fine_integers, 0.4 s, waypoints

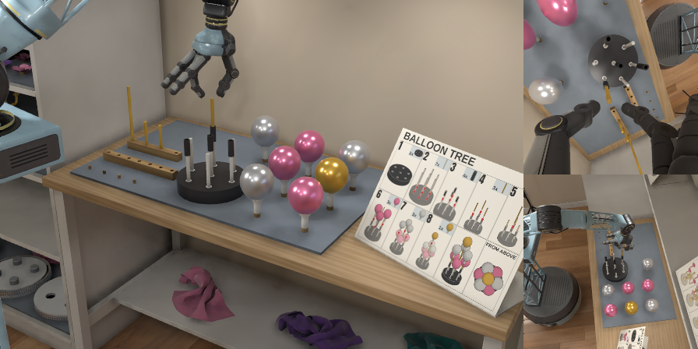R 755 49 281, -10 5 -99, -94 34 11, 36, tips 0 -30 176, 30 125 157, 0 29 178, -30 124 157. Camera -535 -1323 910, 67 61 -43, 68 -74 0
75464,4910,28137,17738,-25210,-1510,3573,0,-3029,17570,3034,12463,15705,0,2874,17794,-3034,12450,15715

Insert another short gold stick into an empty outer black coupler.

75381,12407,28016,17740,-25226,-1491,3641,0,-3133,17579,3034,12479,15690,0,2818,17775,-3034,12464,15753
